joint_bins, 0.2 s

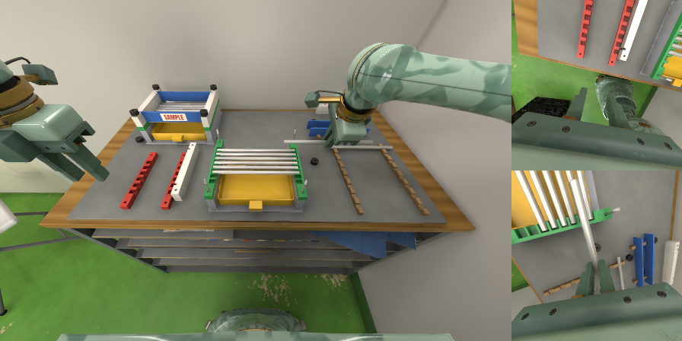R joints 112 46 -95 112 110 -99 7, 544 -200 150, 33 -1 -94, 94 -1 33, 11. L joints 139 71 -105 129 153 -121 100, 375 300 219, 1 0 -100, -1 -100 0, 36. Torso joints 246. Base. Head 0 50. Camera 183 0 456, 64 0 -77, 0 -100 0

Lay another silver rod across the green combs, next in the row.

132 109 123 149 110 127 170 17 128 128 128 128 128 128 128 83 128 128 128 128 128 128
